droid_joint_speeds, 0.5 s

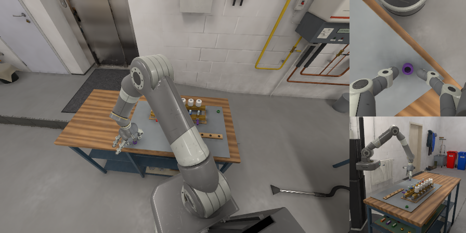R joints -9 44 20 107 -38 39 -65, 538 211 47, 1 -3 -100, -21 98 -3, 37, tips 0 -31 176, 30 125 157, 0 29 178, -30 124 157. Torso joints 838. Base. Head -22 51. Camera 10 128 862, 59 -24 -77, -38 -92 0

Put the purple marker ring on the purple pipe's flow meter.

[-0.02, 0.05, -0.02, -0.01, -0.01, -0.05, 0.03, 0.85, 0.000, 0.016, 0.000, 0.000, -0.001, -0.002, 0.000, -0.013, 0.000, 0.000, 0.002, 0.000, 0.000, 0.000, 0.000, 0.000, 0.00, 0.00]
